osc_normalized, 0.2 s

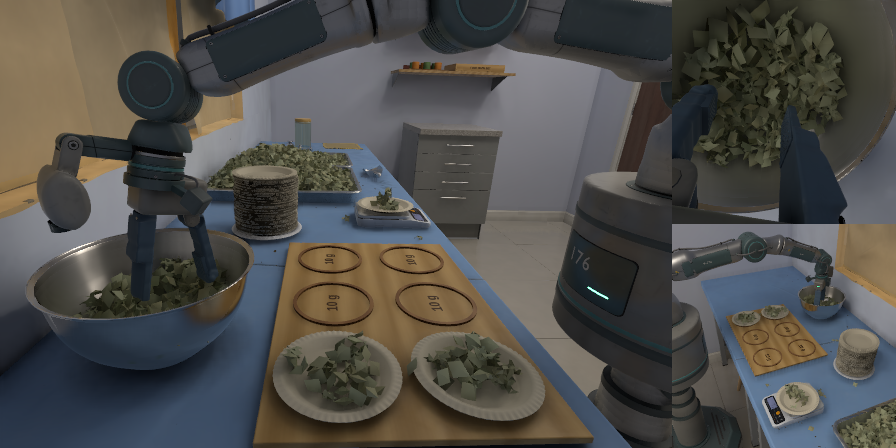R 834 86 94, 15 15 -98, 71 67 21, 75. Base. Camera 617 531 342, -6 -94 -33, -100 5 3

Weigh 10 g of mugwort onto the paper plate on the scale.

[0.007, 0.001, -0.180, -0.005, 0.008, 0.039, -0.67, 0.000, 0.000, 0.000]
